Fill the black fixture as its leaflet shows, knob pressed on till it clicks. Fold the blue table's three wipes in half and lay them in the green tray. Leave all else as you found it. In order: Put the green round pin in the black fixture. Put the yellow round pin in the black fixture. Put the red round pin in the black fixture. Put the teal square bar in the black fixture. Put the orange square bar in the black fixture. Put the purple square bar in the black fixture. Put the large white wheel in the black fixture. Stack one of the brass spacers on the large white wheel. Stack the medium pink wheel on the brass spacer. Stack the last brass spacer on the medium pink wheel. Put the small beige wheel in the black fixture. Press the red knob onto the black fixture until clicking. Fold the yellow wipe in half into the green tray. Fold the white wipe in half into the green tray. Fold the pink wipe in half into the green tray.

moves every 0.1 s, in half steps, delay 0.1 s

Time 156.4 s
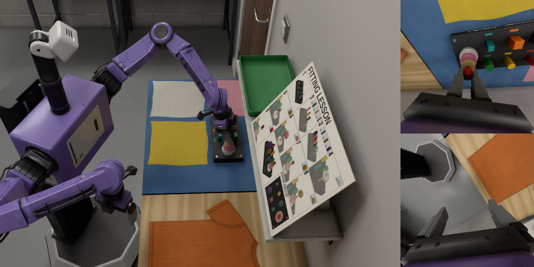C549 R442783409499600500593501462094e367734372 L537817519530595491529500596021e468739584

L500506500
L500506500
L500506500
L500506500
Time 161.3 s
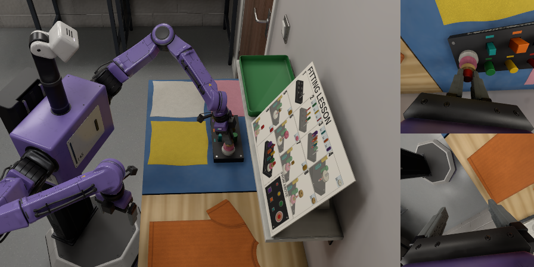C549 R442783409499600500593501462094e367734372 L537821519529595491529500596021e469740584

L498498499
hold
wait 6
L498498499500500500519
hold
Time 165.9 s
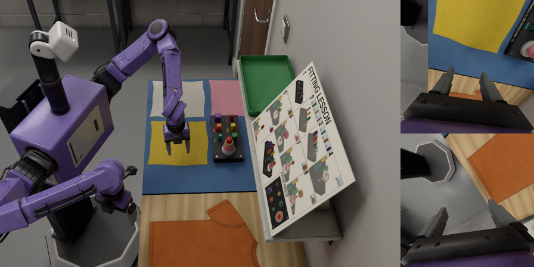C549 R442783409499600500593501462094e367734372 L484809493505600493599495511060e467732578

L460498472503532503500
L460498472503532503500
L460498472505530504500
L460496472505530504500
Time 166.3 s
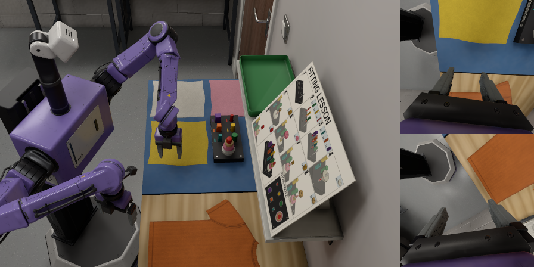C549 R442783409499600500593501462094e367734372 L477808488503600495599497490060e469731572

L460496472505530504500
L462498472503530503500
L467500476504526501500e511500470
L472498481504522501500
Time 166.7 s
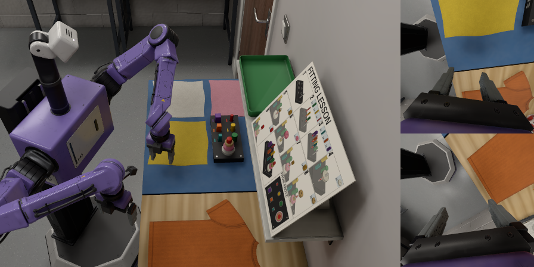C549 R442783409499600500593501462094e367734372 L469808483500600498596499472060e470729565

L481498486502516501500
L488500492501510502500
hold
hold
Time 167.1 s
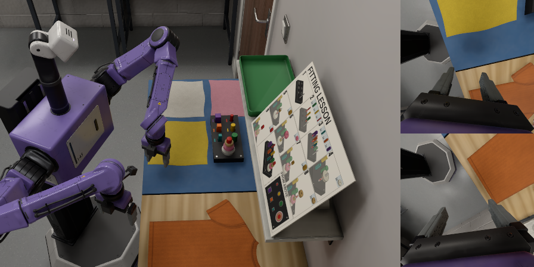C549 R442783409499600500593501462094e367734372 L466808481500600500593500462060e471729561

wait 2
L501500498
Re501496498 Le503496497
R500502500e501492496 Le506492495
Re501486496 Le507486496
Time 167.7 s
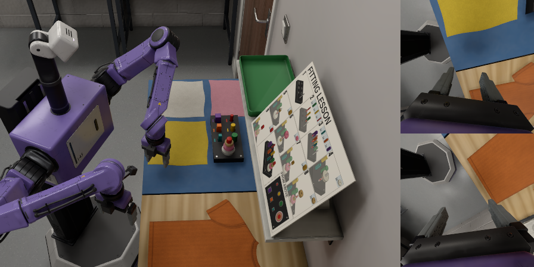C549 R442783409499600500593501462094e367734372 L466808480499600500593501462060e471729561

Re502484494 L499502502e508484494
Re502480494 Le509480492
Re502476492 Le511476491
Re504472493 Le512474489
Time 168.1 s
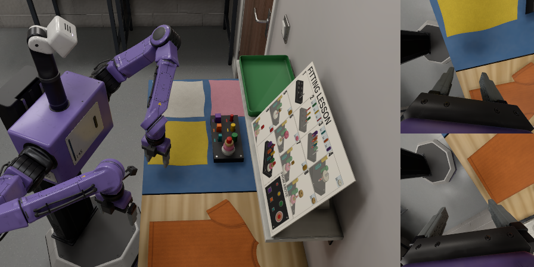C549 R442784409499600500593501462094e368731371 L466808481499600500593501462060e473726560

Re504470493 Le514474487
Re504470493 Le514472487
Re504468493 Le515472485
Re506468493 Le513470485
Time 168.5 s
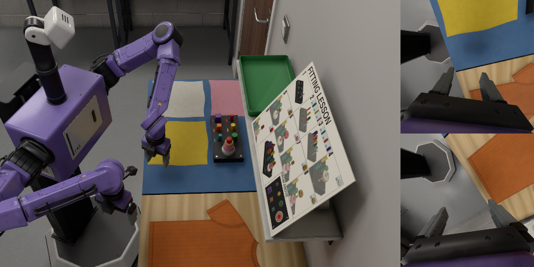C549 R442784409499600500593501462094e368725370 L466808481499600500593501462060e475721558

Re506468493 Le513472485
Re506468493 Le513474485
Re508466494 Le513474485
Re508464494 Le513474485
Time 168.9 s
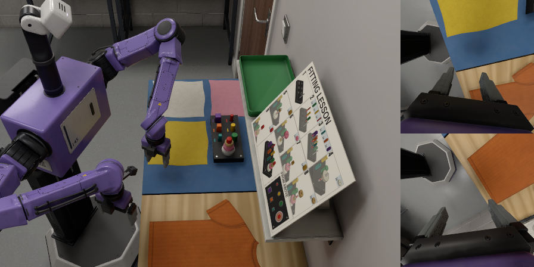C549 R442784409499600500593501462094e370719369 L466808481499600500593501462060e477716555

Re510464495 Le513474485
Re507468496 Le510478486
Re507472496 Le508480488
R500498500e507476498 L500498500e507484490
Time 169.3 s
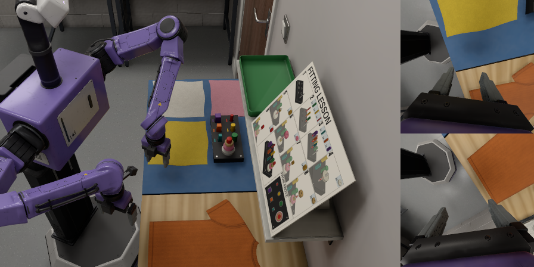C549 R442784409499600500593501462094e371713368 L466808481499600500593501462060e480711552

Re505480497 Le507486492
hold
Re502490499 Le503492497
R500498500
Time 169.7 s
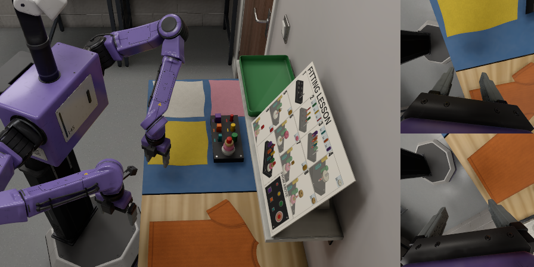C549 R442784409499600500593501462094e372709367 L466808481499600500593501462060e481708550

hold
hold
hold
hold
B500500504
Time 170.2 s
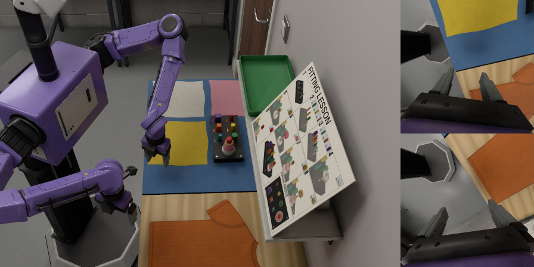C549 R442784409499600500593501462094e373708367 L466808481499600500593501462060e481708550

B500500510
B500500518
B500500525
B500500532
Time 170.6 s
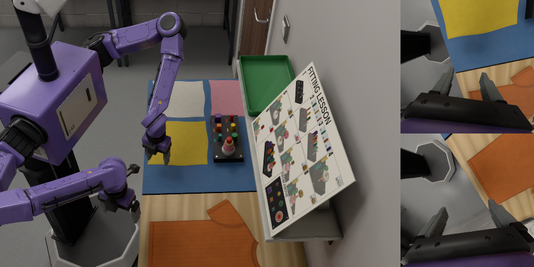C549 R445783411500600500594501466094e376708367 L466808484499600500594501466060e480708553

B500500539
L499500502 B500500545
R501500503 B500500551
B500500556
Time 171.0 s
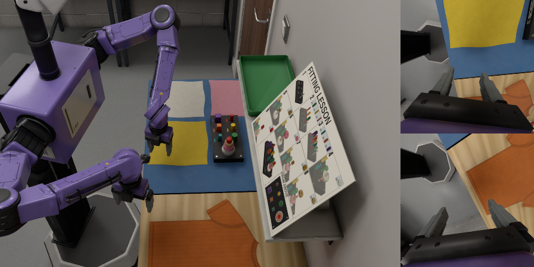C549 R455783420499600500597501477094e390708368 L468808495499600500597501477060e473708564

B500500562
L501498503 B500500566
B500500571
B500500575
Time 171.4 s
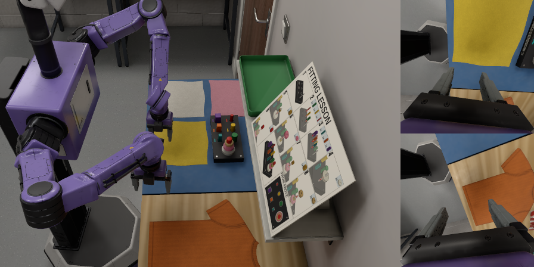C549 R468784437499600500600501495094e414708373 L467808512499600500600501495060e460708581

B500500578
B500500581
B500500583
R499498501 B500500586
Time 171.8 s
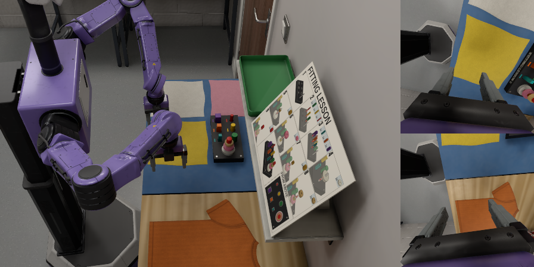C549 R479784457499600500599501515094e441708386 L462808531499600500599501515060e439708598

L498500501 B500500587
B500500588
B500500587
R500500500 B500500587
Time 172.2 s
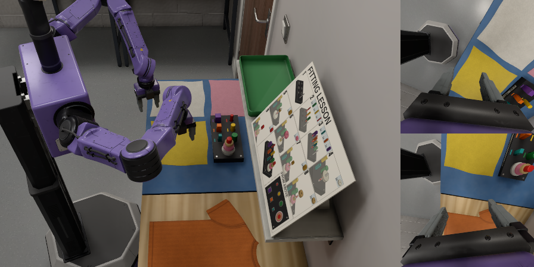C549 R486783489499600500590501543094e467708407 L449808555499600500590501543060e412708612

B500500586
B500500584
B500500582
B500500579
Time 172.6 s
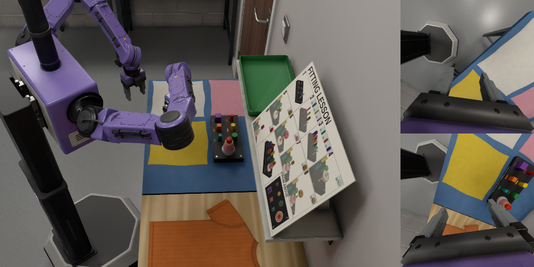C549 R485783518500600500577501564094e487708433 L433808572500600499577501564060e382708618

B500500576
B500500571
B500500567
B500500562
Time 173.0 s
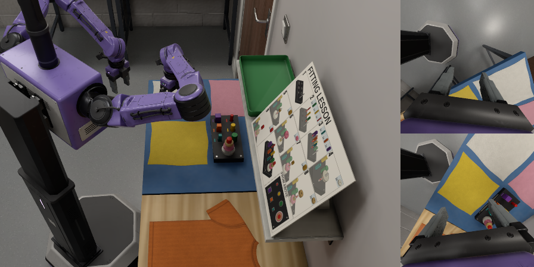C549 R478783541500600499561501579094e499708460 L415808583500600499561501579060e355708617

L502500498 B500500557
B500500552
R500500498 B500500546
B500500539
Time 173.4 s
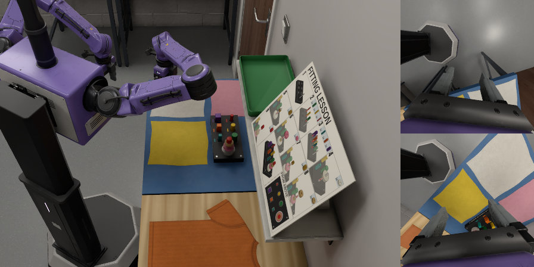C549 R470783558500600499548501588094e504708482 L401808589500600499547501588060e336708612

B500500532
B500500526
R502500499 B500500519
B500500511
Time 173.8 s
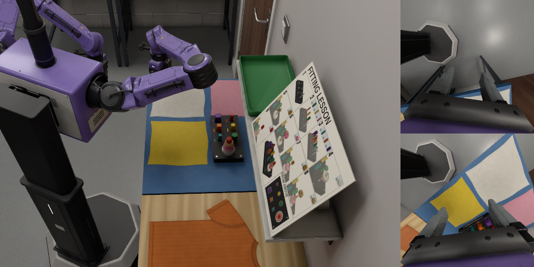C549 R465783566500600499540501592094e505708495 L394808591500600499540501592060e325708608

L502500499 B501500504
R501498498 B508500501
B521500500
B537500500
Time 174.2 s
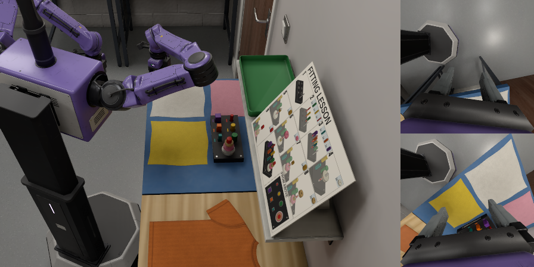C549 R464783568500600500538500592094e505708499 L393807592500600500538500592060e323708608

B549500499
B557500499
B560500500
R501500498 B559500500
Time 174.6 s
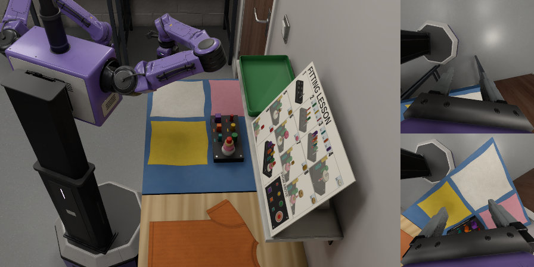C549 R472783589500600499538501592094e513708516 L401808613500600499538501592060e330708625

B552500500
B542500500
B528500500
B513500499
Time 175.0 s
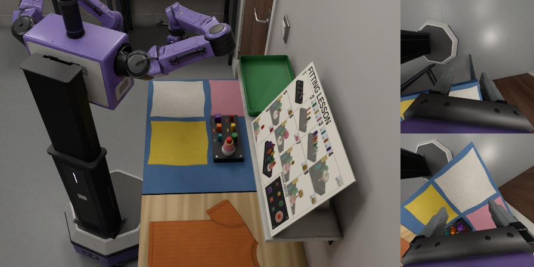C549 R480784608500600499538501592094e521708536 L409808632500600499538501592060e339708646

B503500496
B500500489
B502500479
B504500469
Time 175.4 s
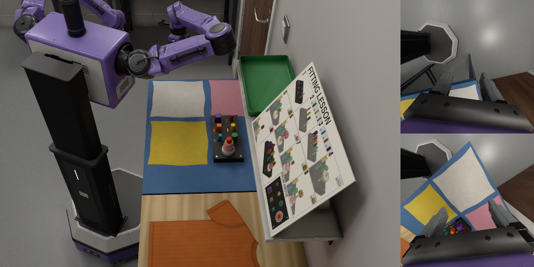C549 R482783607500600500540500592094e522708538 L411807632500600499540500592060e341708649

R505504505 L505502505 B505500461
B506500453
B507499445
R499498494 B508499438
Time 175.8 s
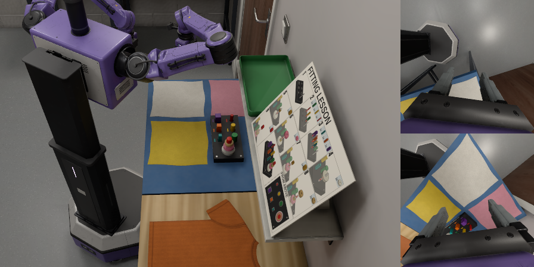C549 R489784600500600499549501587094e522708525 L422808633500600499549501587060e354708656

B509499433
B510499429
B510499424
L502500500 B510499420
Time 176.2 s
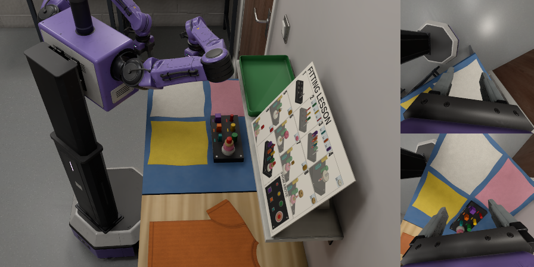C549 R502783580500600500567501574094e518708503 L443808627500600499567501574060e379708664

B511499417
R499498496 B511499416
B511499416
R500500500 L500500500500502500500 B511499417
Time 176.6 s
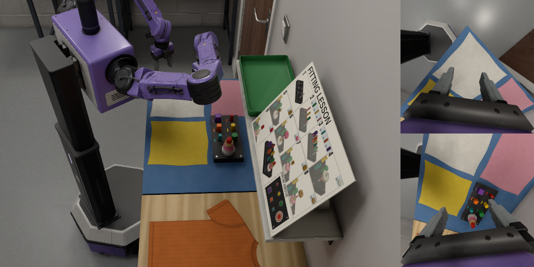C549 R510783555500600500583501556094e508708477 L465808615499600500583501556060e411708667

B511499418
B510499420
B510499424
B509499429
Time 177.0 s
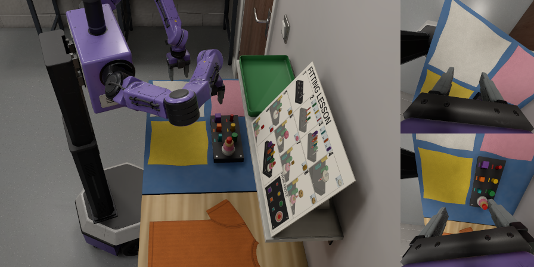C549 R513783531499600500594501534094e491708455 L483808600499600500594501534060e443708662

B509499434
B508499440
L498500501 B507499447
B505499455
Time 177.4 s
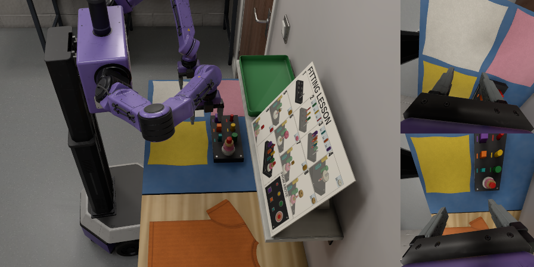C549 R510783511499600500599501516094e474708440 L494808584499600500599501515060e468708653

B505499463
R500498503 B504499471
L500500503 B502499480
L500500503500498500500 B501500490
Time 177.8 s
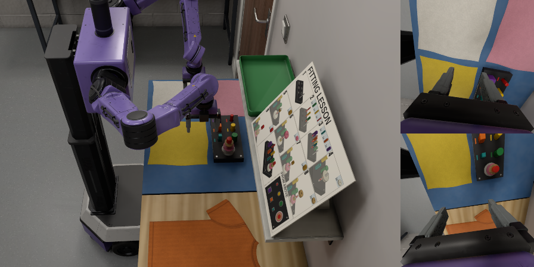C549 R508783500499600500600501506094e463708433 L498808575499600500600501505060e481708645

R500500503
hold
L499500502
R500500500
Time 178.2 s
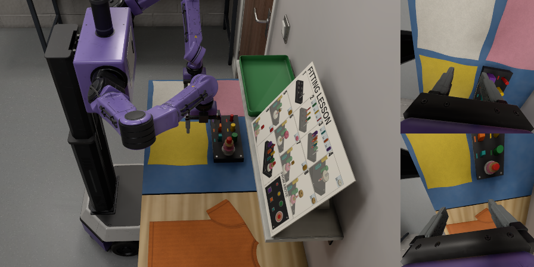C549 R507783500499600500600501505094e462708433 L499808575499600500600501505060e483708644

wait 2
E492502
E468508
E434515
E403523
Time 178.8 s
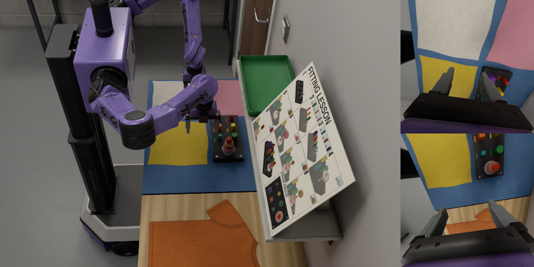C549 R507783500499600500600501505094e462708433 L499808575499600500600501505060e483708644

E386526
E389526
E412521
E446513
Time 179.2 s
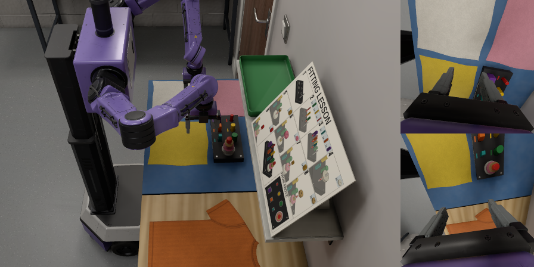C549 R507783500499600500600501505094e462708433 L499808575499600500600501505060e483708644

hold
hold
hold
hold
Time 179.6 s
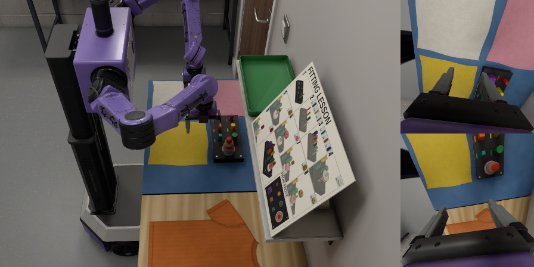C549 R507783500499600500600501505094e462708433 L499808575499600500600501505060e483708644

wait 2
R498506502500500500466 L498504498
R494514504 L494508496
R486528505 L489516491
R477540509 L485522485
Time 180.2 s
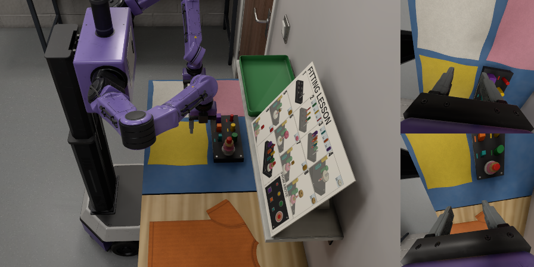C549 R507784500499600500600501505060e462708433 L498808574499600500600501505060e483708643

R469556512 L479530481500502500500
R465568514 L473538476
R459578515500502500500 L470542474
R457580517 L470544472e520524463
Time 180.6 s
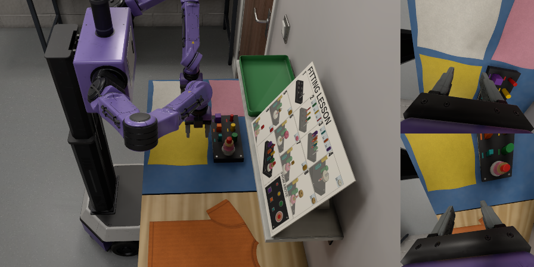C549 R502794502499600500600501505060e464711433 L495813571499600500600501504060e486710639

R457580517 L470544470500502498500e520528463
R457582517 L470546472
R457582517502502498500 L470544472
R457582517 L470544472
